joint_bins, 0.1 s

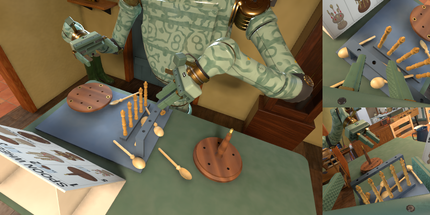R joints -2 23 21 128 -102 93 -71, 361 -202 252, 35 94 -7, 92 -35 -15, 110. L joints 55 43 -50 124 91 -83 -149, 446 78 216, 33 -60 -72, -86 -50 2, 34. Torso joints 411. Camera 833 224 581, -68 -25 -69, -41 91 6

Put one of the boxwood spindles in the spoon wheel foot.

128 128 128 128 128 128 128 255 132 115 119 119 129 124 122 80 128
